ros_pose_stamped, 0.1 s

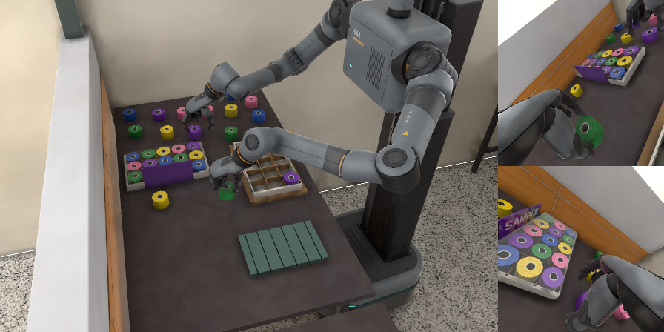R 596 -267 72, -1 0 -100, 95 -32 -1, 41, tips 17 7 123, 27 85 125, 6 44 75, -13 40 67. L 610 85 91, 1 0 -100, -88 47 0, 27, tips 16 -15 124, 26 -73 125, 6 -44 65, -13 -41 58. Base. Camera 865 1023 997, -25 -72 -65, -94 34 -1
right_pose: {position: {x: 0.5963, y: -0.2674, z: 0.0723}, orientation: {x: -0.814, y: -0.581, z: 0.003, w: 0.003}}
right_gripper: {position: 0.0408}
right_thumb: {thumb_x: 0.0170, thumb_y: 0.0070, thumb_z: 0.1234}
right_index: {index_x: 0.0270, index_y: 0.0849, index_z: 0.1252}
right_middle: {middle_x: 0.0056, middle_y: 0.0436, middle_z: 0.0749}
right_ring: {ring_x: -0.0131, ring_y: 0.0401, ring_z: 0.0667}
left_pose: {position: {x: 0.6097, y: 0.0848, z: 0.0914}, orientation: {x: -0.514, y: 0.858, z: 0.000, w: 0.004}}
left_gripper: {position: 0.0269}
left_thumb: {thumb_x: 0.0161, thumb_y: -0.0152, thumb_z: 0.1235}
left_index: {index_x: 0.0259, index_y: -0.0734, index_z: 0.1248}
left_middle: {middle_x: 0.0056, middle_y: -0.0439, middle_z: 0.0651}
left_ring: {ring_x: -0.0134, ring_y: -0.0412, ring_z: 0.0578}
base: {forward: 0.0000, left: 0.0000, turn_left: 0.000}

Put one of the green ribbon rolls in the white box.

right_pose: {position: {x: 0.6278, y: -0.3251, z: 0.0721}, orientation: {x: -0.858, y: -0.513, z: 0.000, w: -0.001}}
right_gripper: {position: 0.0407}
right_thumb: {thumb_x: 0.0170, thumb_y: 0.0071, thumb_z: 0.1234}
right_index: {index_x: 0.0273, index_y: 0.0851, index_z: 0.1252}
right_middle: {middle_x: 0.0056, middle_y: 0.0436, middle_z: 0.0750}
right_ring: {ring_x: -0.0133, ring_y: 0.0402, ring_z: 0.0662}
left_pose: {position: {x: 0.5502, y: 0.0556, z: 0.0926}, orientation: {x: -0.446, y: 0.895, z: 0.002, w: 0.000}}
left_gripper: {position: 0.0118}
left_thumb: {thumb_x: 0.0173, thumb_y: -0.0263, thumb_z: 0.1225}
left_index: {index_x: 0.0250, index_y: -0.0626, index_z: 0.1228}
left_middle: {middle_x: 0.0056, middle_y: -0.0438, middle_z: 0.0643}
left_ring: {ring_x: -0.0133, ring_y: -0.0411, ring_z: 0.0577}
base: {forward: 0.0000, left: 0.0001, turn_left: 0.000}
